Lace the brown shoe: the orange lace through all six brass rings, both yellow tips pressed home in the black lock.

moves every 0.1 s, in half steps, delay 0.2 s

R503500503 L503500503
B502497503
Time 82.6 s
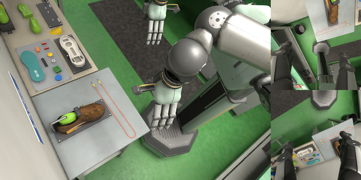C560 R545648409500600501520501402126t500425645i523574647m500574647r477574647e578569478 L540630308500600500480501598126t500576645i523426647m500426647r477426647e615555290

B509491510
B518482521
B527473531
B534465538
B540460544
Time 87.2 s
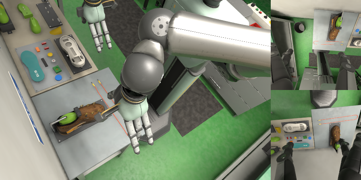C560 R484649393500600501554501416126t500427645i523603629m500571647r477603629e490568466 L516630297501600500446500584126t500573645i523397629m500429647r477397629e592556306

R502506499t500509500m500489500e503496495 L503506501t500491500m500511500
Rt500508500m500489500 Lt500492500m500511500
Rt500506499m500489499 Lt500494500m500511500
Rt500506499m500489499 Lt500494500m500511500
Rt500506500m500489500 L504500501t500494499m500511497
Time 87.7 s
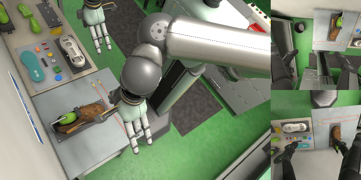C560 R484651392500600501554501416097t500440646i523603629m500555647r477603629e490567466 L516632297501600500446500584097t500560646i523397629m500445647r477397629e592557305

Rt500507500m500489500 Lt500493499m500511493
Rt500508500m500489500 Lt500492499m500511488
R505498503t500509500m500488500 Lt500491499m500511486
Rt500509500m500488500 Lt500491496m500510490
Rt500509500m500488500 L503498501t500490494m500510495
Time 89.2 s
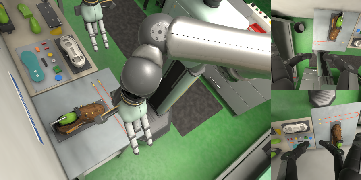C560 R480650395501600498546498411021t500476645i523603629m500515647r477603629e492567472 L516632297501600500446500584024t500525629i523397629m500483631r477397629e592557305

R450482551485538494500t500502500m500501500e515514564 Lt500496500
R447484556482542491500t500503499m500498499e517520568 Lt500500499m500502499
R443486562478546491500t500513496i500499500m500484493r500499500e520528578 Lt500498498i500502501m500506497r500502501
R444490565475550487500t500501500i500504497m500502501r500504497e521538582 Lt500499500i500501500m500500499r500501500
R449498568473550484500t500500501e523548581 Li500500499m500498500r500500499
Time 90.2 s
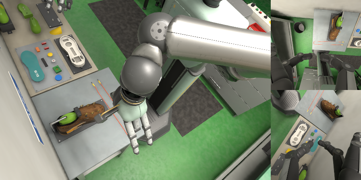C560 R453647424507588453462459417012t500484645i523601631m500514647r477601631e503590514 L516632297501600500446500584017t500518629i523397629m500483630r477397629e592557305

R480556511465534465500e502608537
R484560495467526471500e499602522 Li500498498r500498498
R487558479475518481500e492592509
R490556463480512490500e488586496
R496552451485508492500e480580486
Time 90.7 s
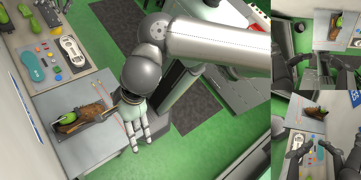C560 R446662427511566426427455449013t500484645i523603629m500514647r477603629e503618522 L516632297501600500446501584017t500518629i523399631m500483630r477399631e592557305

R502550436485504492500e477576476 L504500499
R506540424485500492500e472568467
R509536419489498493500e469564458
R513530413490496495500e465556453
R517522412492494496500e466544450
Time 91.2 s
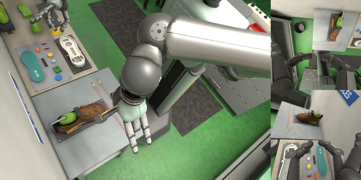C560 R444675410513553416421454459013t500484645i523603629m500514647r477603629e497637515 L516632297501600500446501584017t500518629i523399631m500483630r477399631e592557305

R522516415495494497500e468538449
R523512418496494499500e468530449
R524510422496492499500e471522451
R521504432498492501500e471514453
R521502442498494501500e475512458
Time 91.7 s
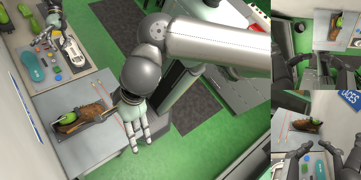C560 R449680387520547414422454457013t500484645i523603629m500514647r477603629e488646502 L516632297501600500446501584017t500518629i523399631m500483630r477399631e592557305

R520502453499494503500e482508466
R519500462e483506470
R513498475501498502500e488506477
R509498484500498500500e490500484
Re495500491
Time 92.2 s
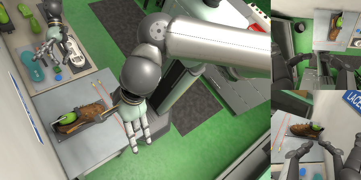C560 R453681373524547415425453453013t500484645i523603629m500514647r477603629e484648494 L516632297501600500446501584017t500518629i523399631m500483630r477399631e592557305

R504498499
hold
hold
hold
L502500499
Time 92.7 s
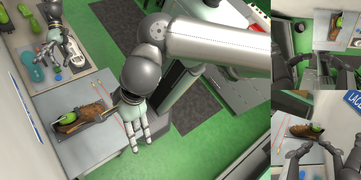C560 R454682372525547415426453452013t500484645i523603629m500514647r477603629e484648493 L516632297501600500446501584017t500518629i523399631m500483630r477399631e592557305

L499506503500496500500
L494514506497492499500
L488524508496488499500
L481532513496482499500
L475540519495478497500
L470548525495474497500
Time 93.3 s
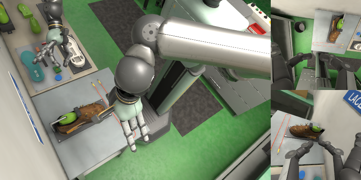C560 R454682372525547415426453452013t500484645i523603629m500514647r477603629e484648493 L513637299502600497438503579017t500518629i523399631m500483630r477399631e588559304

L466558530494470500500
L463564536492468503500
L462570544495464504500
L461578553496462506500
L463580559496460506500
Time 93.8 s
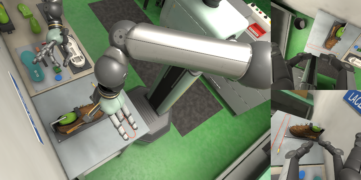C560 R454682372525547415426453452013t500484645i523603629m500514647r477603629e484648493 L502654308504600492418507557017t500518629i523399631m500483630r477399631e574568305

L464584569498458507500
L465584577501456508500
L470586586503454509500e442572509
L474582591506452511500e446576508
L478578592508452510500e453572512
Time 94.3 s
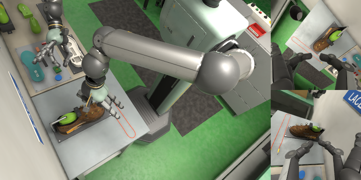C560 R454682372525547415426453452013t500484645i523603629m500514647r477603629e484648494 L492677328501600492402503521017t500518629i523399631m500483630r477399631e559583308

L484572596510454509500e457570517
L489568599513454508500
L493558597513454508500
L496552594515456506500
L500544589515460506500
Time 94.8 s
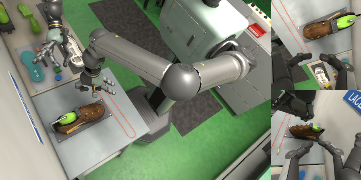C560 R454682372525547415426453452013t500484645i523603629m500514647r477603629e484648493 L487697354495600500403495477017t500518629i523399631m500483630r477399631e547601312

L501536580514462504500e482556515
L503530573513466502500e484556514
L503522560513472502500
L504516549511478502500
L506510536509482501500
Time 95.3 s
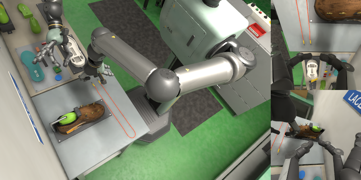C560 R454681372525547415426453452013t500484645i523603629m500514647r477603629e484648493 L486707375491599510416498446017t500518629i523399631m500483630r477399631e542615317

L506506523506488500500
L504502511
hold
hold
hold
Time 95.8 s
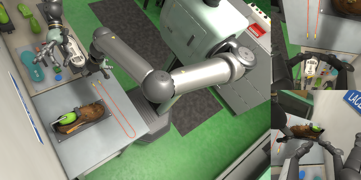C560 R454682372525547415426453452013t500484645i523603629m500514647r477603629e484648493 L487708381489598514422500438017t500518629i523399631m500483630r477399631e541619318

hold
hold
L506498498
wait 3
R504504499 L504506499
R507514496 L504518499
R508522491 L504536499
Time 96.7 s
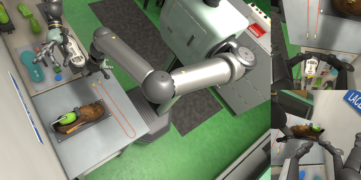C560 R454682372525547415426453452013t500484645i523603629m500514647r477603629e484648493 L487709381489598514421500438017t500518629i523399631m500483630r477399631e542619318

R507526489 L502550499
R508524491 L503558501
R507518496 L504556499
R506508498 L504552501
L504544499
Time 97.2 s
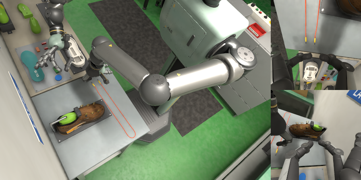C560 R455689370525547415426453452013t500484645i523603629m500514647r477603629e484651492 L487722381490598514421500438017t500518629i523399631m500483630r477399631e541627319

R504498499501498502500 L502536499
L502530499
R504498499 L502522499
L504514499
hold
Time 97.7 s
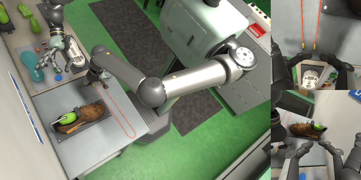C560 R455689370525547416426453452013t500484645i523603629m500514647r477603629e484651492 L487732381489598514421500438017t500518629i523399631m500483630r477399631e541633321

hold
hold
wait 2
L506508500
L510518499498498501500
L512524498
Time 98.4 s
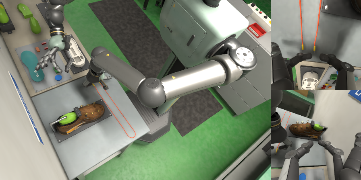C560 R455689370525547415426453452013t500484645i523603629m500514647r477603629e484651492 L487734381489598514421500438017t500518629i523399631m500483630r477399631e541634321

L513526500500498500500
L510522499
L506516498
L504510499
L503508501
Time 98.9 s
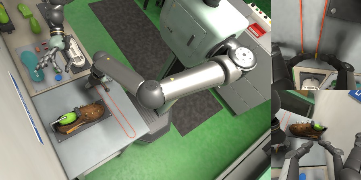C560 R455689370525547416426453452013t500484645i523603629m500514647r477603629e484651492 L489740381489599513422500437017t500518629i523399631m500483630r477399631e542638321

Li500498499
Li500498498
Li500498498
Li500500499
Li500501500
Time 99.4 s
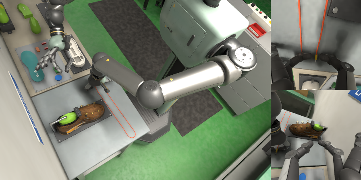C560 R455689370525547415426453452013t500484645i523603629m500514647r477603629e484651492 L489741381490599513422500437017t500518629i523396628m500483630r477399631e542639321

L504500499i500501501
L504502499i500499499
L502504499
Li500502502
Li500500501
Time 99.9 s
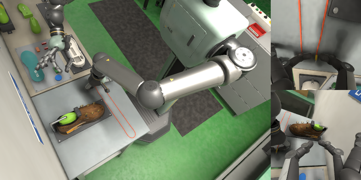C560 R455689370525547415426453452013t500484645i523603629m500514647r477603629e484651492 L489741381489599513422500437017t500518629i523396627m500483630r477399630e542639321

hold
Li500503503m500501501
Lt500498501i500503502m500503501r500499499
L503502501t500496501m500504501
L501502502m500505500
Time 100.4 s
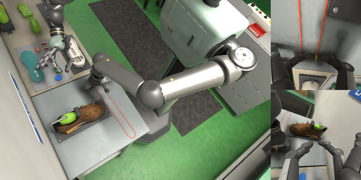C560 R455689370525547415426453452013t500484645i523603629m500514647r477603629e484651491 L489741381490599513422500437016t500518629i523397628m500484630r477399630e542639321

Lt500496500m500505500
Lt500496500m500505500r500498498
Li500499499m500505500
Lt500496500m500504501
Lt500496500m500504501
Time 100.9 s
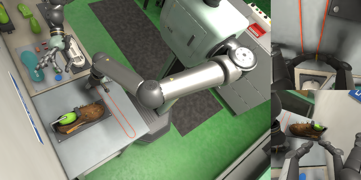C560 R455689370525547415426453452013t500484645i523603629m500514647r477603629e484651491 L489741381490599514422501437004t500513629i523398630m500491630r477400631e542639322

Lt500496500m500504501
L502504499t500500499m500501499
Lt500499498i500502502m500504497r500501500
Li500505505r500503503
Lt500497498i500507506m500505497r500505504
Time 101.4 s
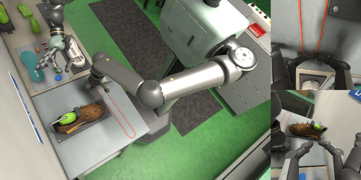C560 R455689370525547415426453452013t500484645i523603629m500514647r477603629e484651491 L489741381490599513422501437000t500511629i523398629m500493631r477401632e542639322

Lt500497499i500508507
Lr500503502
L502500499r500503502
L501498497i500509507r500504503
L501492497r500505503
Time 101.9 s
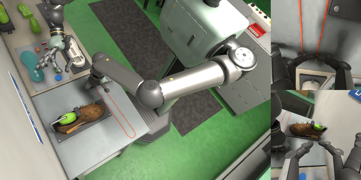C560 R455689370525547415426453452013t500484645i523603629m500514647r477603629e484651491 L489741381491599514422501437000t500511629i523399631m500493630r477406637e541639322

L503484495
R508500497 L511478484
R516502492504502505500 L527476468499502504500r500503502
R533506487508504510500 L542474450499504504500t500498499r500503502
R550510479513506515500 L551472439499506504500i500496497m500504498r500501501e534472432
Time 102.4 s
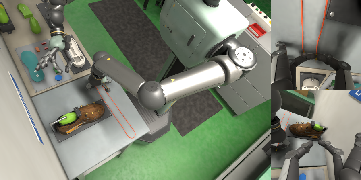C560 R456690369524548416427452452013t500484645i523603629m500514647r477603629e484651492 L492737378489599513422500437000t500511629i523411640m500493630r477412640e543636316

R559514476516508518500 L558474434499506504500i500494496r500499499
R565516474517508520500 L559474432499504504500r500497498
R565518474517508520500 L557476432499504504500i500494495r500497498
R564518472520508521500 L557474432499506503500
R564518472520508521500 L559476432499506503500
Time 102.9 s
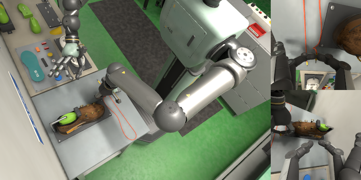C560 R471694363510563423431448449013t500484645i523603629m500514647r477603629e484653491 L506730360485598513419496441000t500511629i523407637m500493630r477411640e556630296

R564518472517508520500 L557476432499506503500e569474437
R565520474517508520500 L555476431501506504500e578476438
R565518474520508521500 L549478433505506509500e592486440
R564518472520506521500e476510405 L529486435512508517500e609502440
R561520469517506520500 L496496438523514532500e631524443
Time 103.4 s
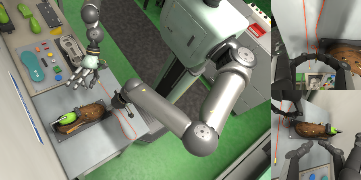C560 R487700356491575434438445445013t500484645i523603629m500514647r477603629e480658475 L520724342481597515416493446000t500511629i523409639m500493630r477410639e577624279

R551524470513506515500 L470504443534516545500e639544455
R540532470507504508500 L456510443541518554500e626558472
R526534472503502503500 L447512450538518550500e577556491
R514534478 L444514464529514543500e530550502
R503528484 L447514488520508529500m500505497e488538508
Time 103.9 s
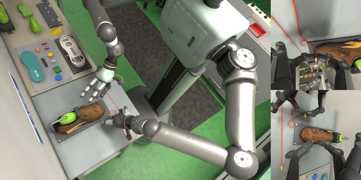C560 R499708348480579443442443442013t500484645i523603629m500514647r477603629e479662454 L512725327452574547415475453000t500511629i523409639m500493630r477410639e608635269

R497524491500500500500 L455514511i500496497r500501500e470530510
R496516493 L469508521r500502501e467518509
R499510496 L483502518501500502500m500504498r500501500
R499506498 L494498513i500496497r500499499
Li500496497m500503499r500498499
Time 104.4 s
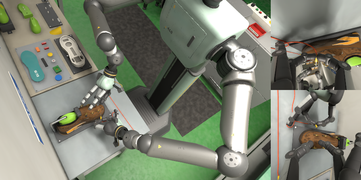C560 R499714344480580443442443441013t500484645i523603629m500514647r477603629e481666452 L501728328445563555417468454000t500511629i523409638m500493630r477412640e604641271

hold
hold
hold
hold
hold
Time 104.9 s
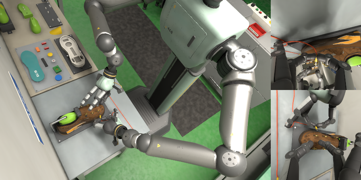C560 R499714344480580443442443442013t500484645i523603629m500514647r477603629e481666452 L501728329445563555417468454000t500511629i523407637m500493631r477410639e604641271

hold
L499498504
hold
hold
hold
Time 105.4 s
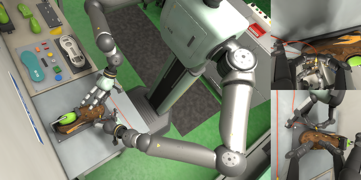C560 R499714344480580443442443442013t500484645i523603629m500514647r477603629e481666452 L501728329445563555417468454000t500511629i523407637m500493631r477410639e603641271

hold
hold
hold
hold
hold
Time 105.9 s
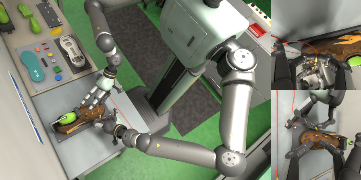C560 R499714344480580443442443442013t500484645i523603629m500514647r477603629e481666453 L501728329445563555417468454000t500511629i523407637m500493631r477410639e603641271

hold
hold
hold
hold
hold
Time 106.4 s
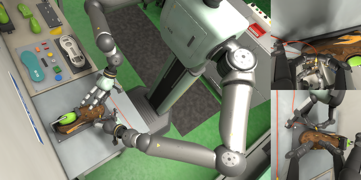C560 R499714344480580443442443442013t500484645i523603629m500514647r477603629e481666452 L501728329445563555417468454000t500511629i523407637m500493631r477410639e603641271

hold
hold
hold
hold
hold
